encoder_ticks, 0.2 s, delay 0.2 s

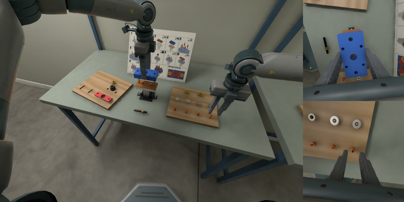R joints 101 58 -105 126 -89 82 -99, 485 -290 925, -1 0 -100, -24 -97 0, 30. L joints 116 15 -117 85 -63 74 -43, 647 46 1021, 0 0 -100, 97 -23 0, 58. Torso joints 678. Base. Head 2 49. Camera 134 1 1400, 65 2 -76, 3 -100 0
3195,2704,853,3480,1040,2979,924,30,3363,2215,716,3018,1337,2886,1562,58,678,0,0,2048,2069,2606

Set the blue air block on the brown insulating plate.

3195,2704,853,3481,1040,2979,924,30,3333,2209,687,3033,1312,2837,1576,48,678,0,0,2048,2069,2606
